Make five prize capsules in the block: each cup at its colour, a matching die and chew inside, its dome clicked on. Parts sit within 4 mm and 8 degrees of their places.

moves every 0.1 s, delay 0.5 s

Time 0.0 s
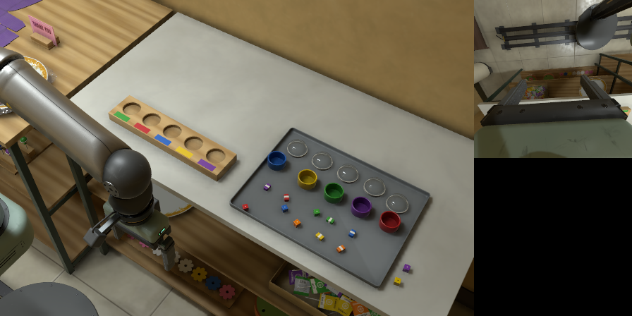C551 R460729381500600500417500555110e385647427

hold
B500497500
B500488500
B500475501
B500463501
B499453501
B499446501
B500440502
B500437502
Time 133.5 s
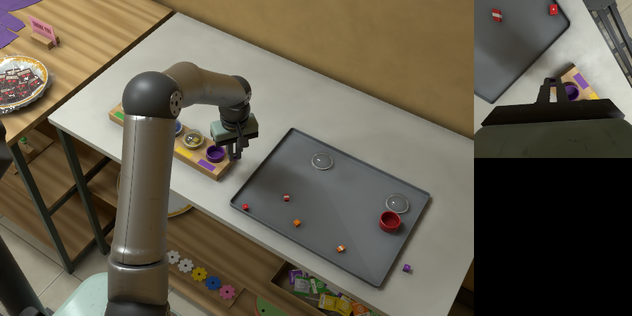C551 R500779481500600500408500462011e467666417

R487502508500483500500
R489503507500484500500
R493504504500486500500
R497505502500489500500e500502503
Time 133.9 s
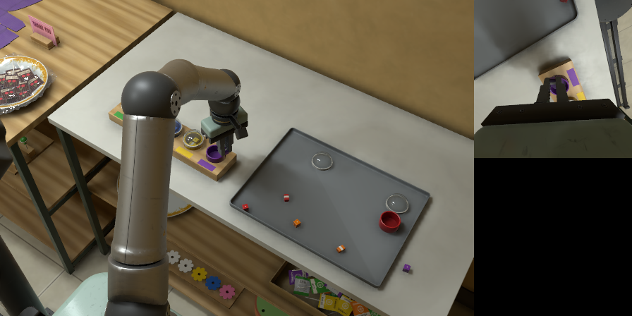C551 R494778485500600500421500439011e466666417

R499503501500494500500e499502502
hold
hold
hold
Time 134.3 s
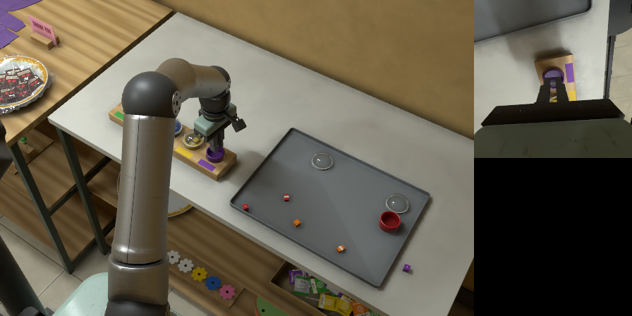C551 R489780488500600500438500422011e466667418

R500507500
R500515500
R500518500
R500516500
R500511500
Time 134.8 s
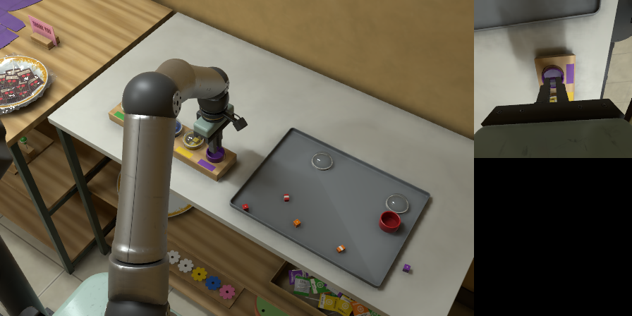C551 R489780488500600500442500418011e466668419

R500506500500500501510
R500502500500500501503
R500500500
R499500499
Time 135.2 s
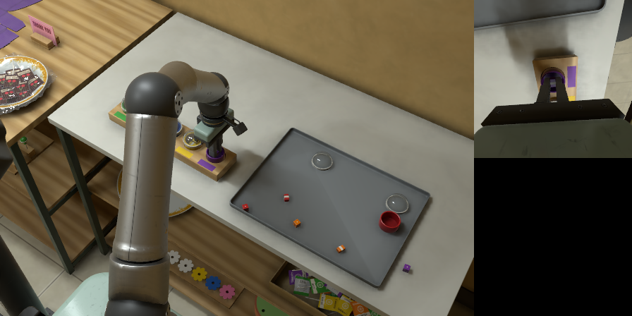C551 R489786488500600500442500419011e467671422

R499500498
hold
hold
hold
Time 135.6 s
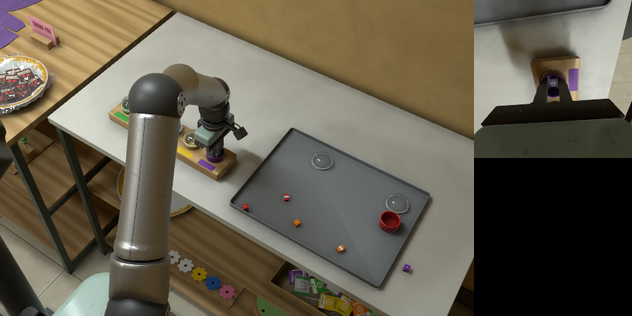C551 R489789488500600500442500419019e468672422

hold
hold
R500496501
R500490501
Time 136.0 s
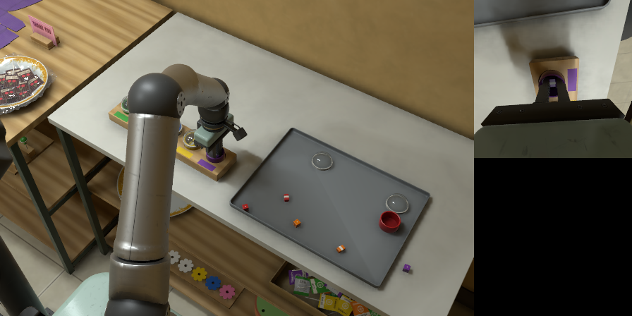C551 R489789488500600500442500419014e467671422

R501484500
R503481498
R513483491500503500500
R525488481500508500500
R536492474500512500500e509488487
R541495470500514500500e511490487
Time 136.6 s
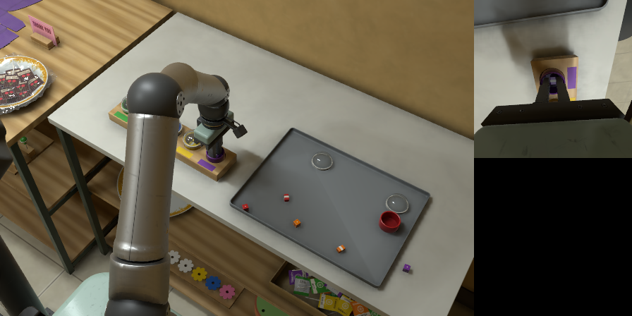C551 R489786488500600500442500419014e467671421

R543497468500514500500e514492487
R544498468500515500511
R544498468500515500500
R544499468500515500500
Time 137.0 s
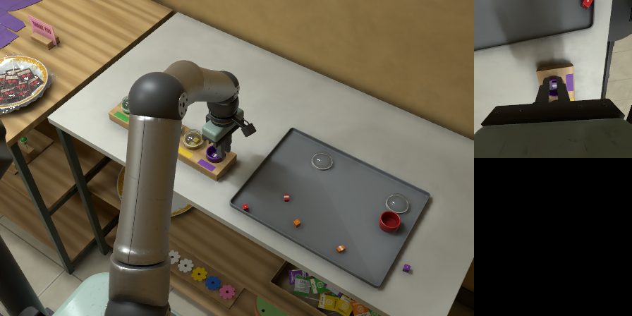C551 R499779481500600500434500425014e470665415

R544499468500515500500
R544499468499515500500
R544500468499515500500
R544500468500515499500
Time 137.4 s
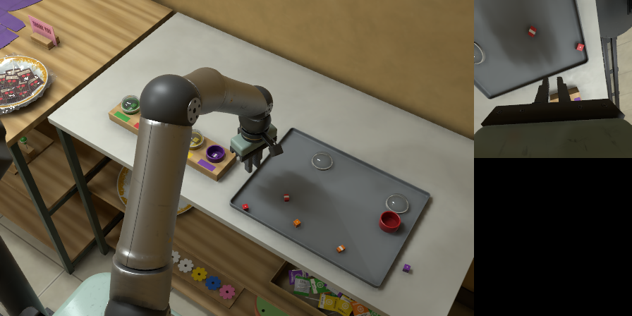C551 R518778467500600501419500442025e477662410

R544500468500515499500e517503496
R544501468500515500500e519505497
R543502469500514500500e522507496
R544501468500515500500e523508495
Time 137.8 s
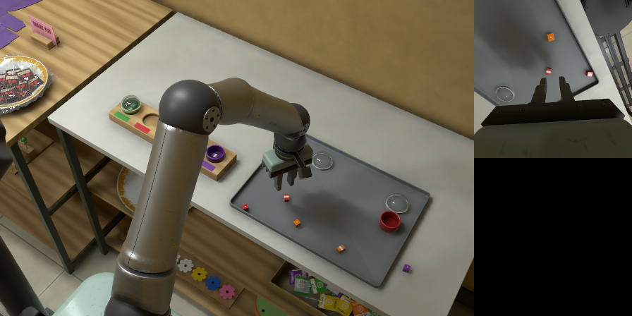C551 R538777452500600500407500462025e486661406

R544501468500515500500e523509495
R544502468500515500500
R544502468500515500500
R543503468500515500500
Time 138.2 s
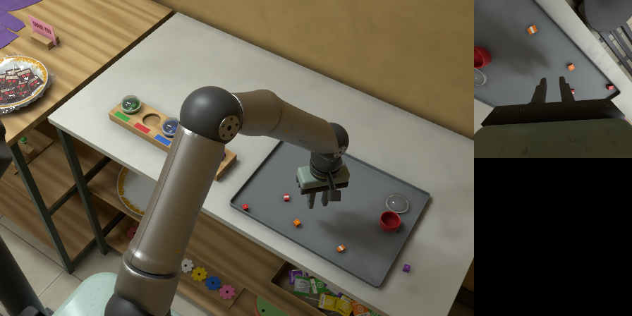C551 R557778438500600500401500484025e495663404

R543504468500514499500
R543504468500514499500
R540505471500515500500
R534506475500515500500e522520497
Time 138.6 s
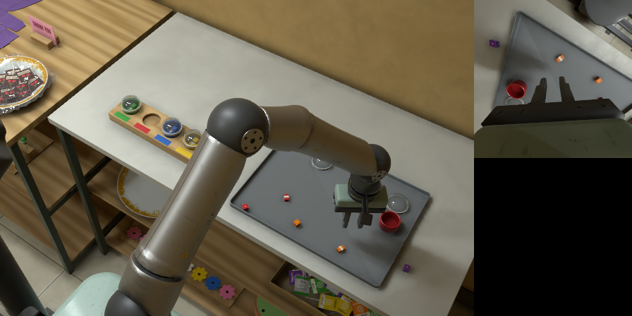C551 R577778424500600500400500508025e506668401

R524507482500512500500
R515507489500509499500
R508504495500505499500
hold
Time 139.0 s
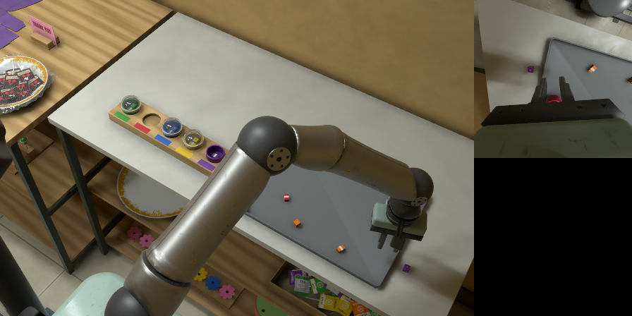C551 R595780411500600500404500530025e518676398

R500500500
hold
R500501500
R500508500
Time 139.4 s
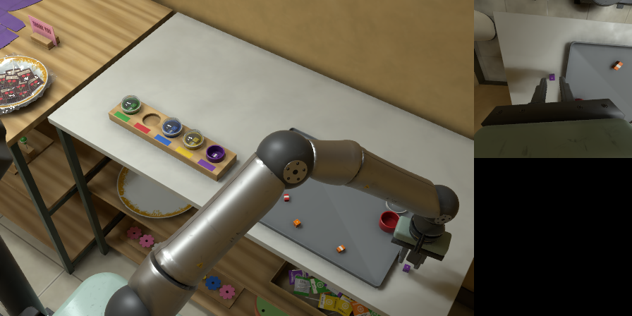C551 R603783405500600500410500543025e523681397

R500515500500499500500
R499518500
R499517500500499500500
R500512500
R500507500
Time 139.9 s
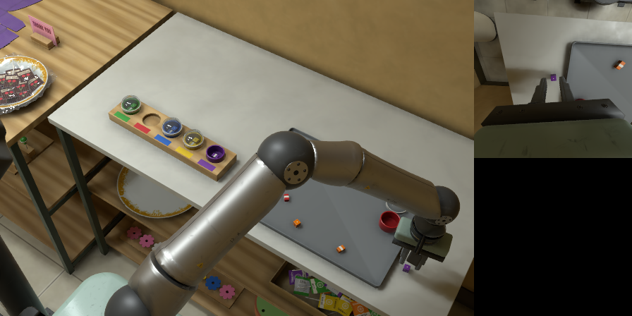C551 R603784405501600500410500543025e524682397

R500503500
hold
hold
R500500500500500500482
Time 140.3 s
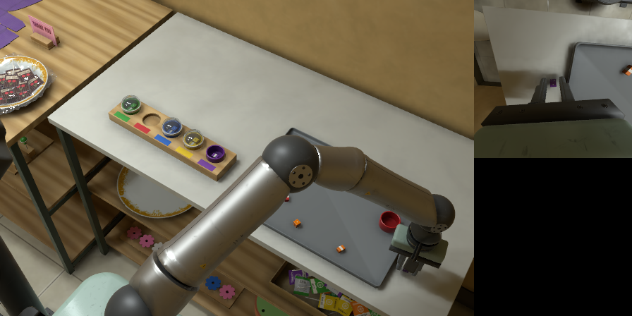C551 R603791405500600500409500542025e526685398

hold
hold
hold
hold
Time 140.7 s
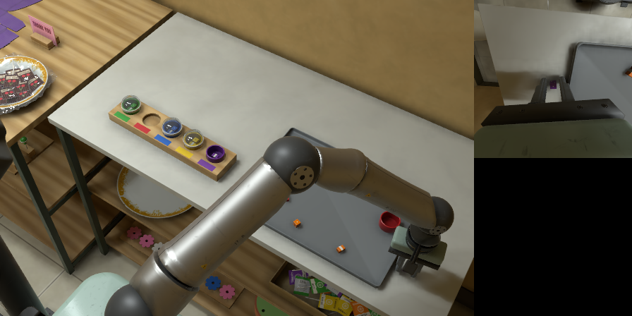C551 R603792405500600500409500542025e526685398

hold
R500494500500500500504
R499487501
R492480506
R482477513500501500500
R472478521500502500500
R464483526
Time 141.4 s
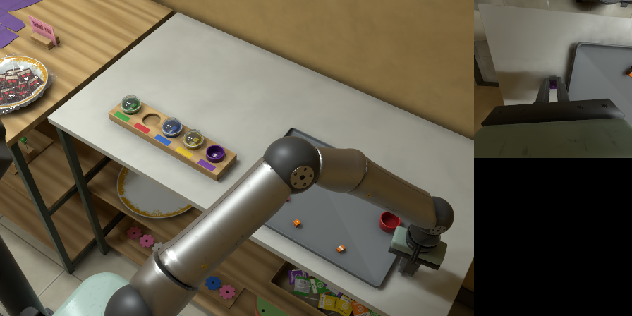C551 R603792405500600500409500542013e526685398

R460488529499502501500e468482514
R459490530e468485514
R460492530500502500500e469486511
R459493530500502500500
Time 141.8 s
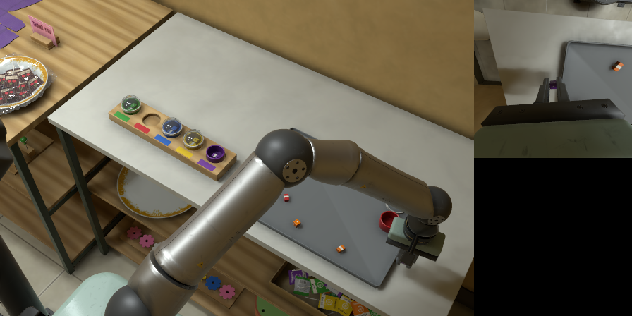C551 R597783409501600501410501543013e518677399

R459495530500502501500
R459496530
R459496530500502500500
R459497531
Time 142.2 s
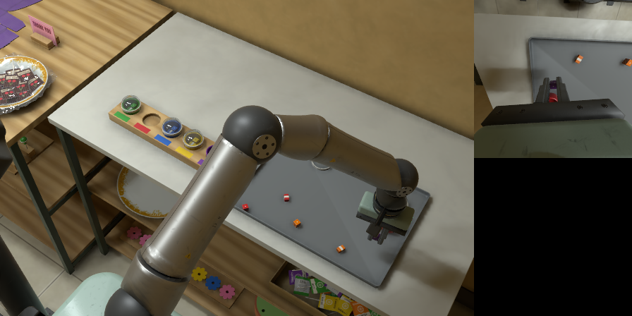C551 R580778422500600500411500545013e504669404

R459498531500502500500
R459498530500502501500e473497509
R459498530
R459500530500502500500
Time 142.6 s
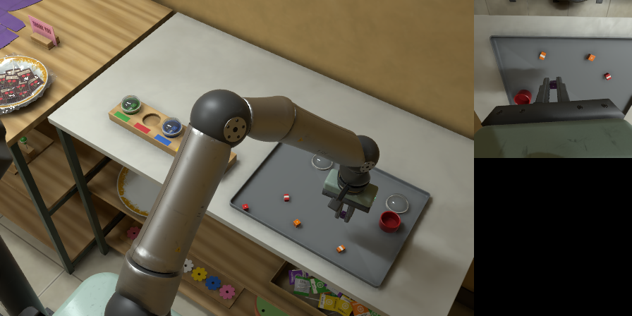C551 R564776433500600500412500547013e494665407

R459500530
R458500531500502500500
R459500531
R459501531500501501500
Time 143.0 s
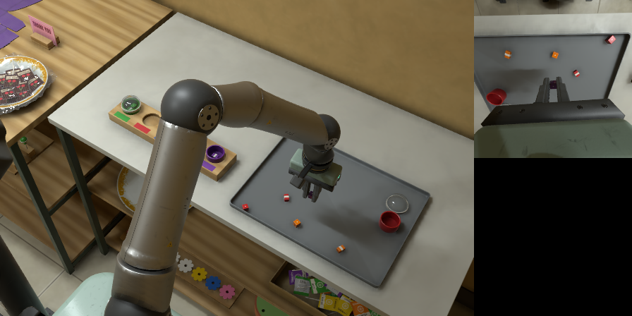C551 R543774448500600500413500550013e479663410

R459502530500502501500e476506509
R459502530500502500500
R458503530500502500500
R460504530501502500500
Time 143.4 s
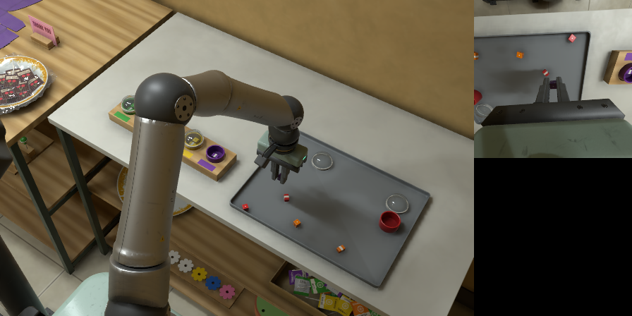C551 R525774462501600500415501553013e469663413

R463506528
R468505524500502500500
R477506517
R486506511
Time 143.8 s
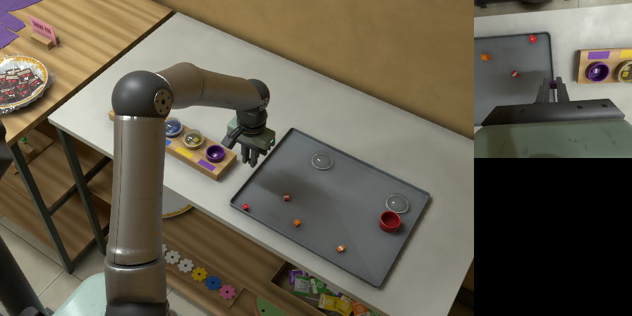C551 R507775475500600500416500555013e459666417

R494504505
hold
R499500500
hold
